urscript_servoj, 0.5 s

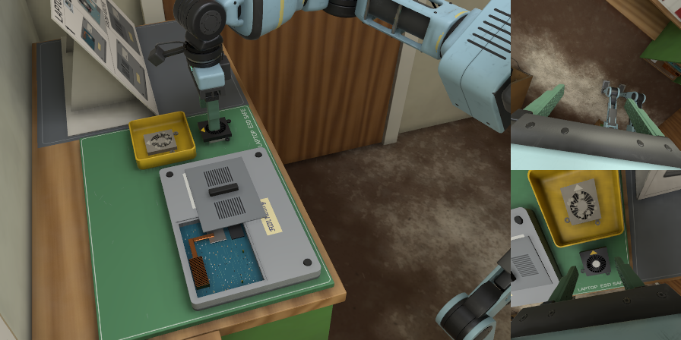R joints 0 95 40 86 94 -94 18, 441 -615 67, 1 1 -100, -32 -95 -1, 67. L joints 31 119 29 129 -53 89 -133, 351 326 200, 0 0 -100, 0 -100 0, 110. Torso joints 269. Base. Camera 840 121 716, -40 -59 -70, -81 58 -2
servoj([0.0004, 1.6548, 0.6918, 1.5000, 1.6458, -1.6344, 0.3070]) # right
rq_move(100) # right
servoj([0.5474, 2.0755, 0.5125, 2.2536, -0.9207, 1.5501, -2.3135]) # left
rq_move(0) # left
set_torso([0.269])
set_base([0.000, 0.000, 0.0000])

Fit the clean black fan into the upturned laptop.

servoj([-0.0339, 1.6298, 0.6542, 1.5323, 1.6288, -1.5604, 0.3296]) # right
set_base([0.000, 0.000, -0.0001])
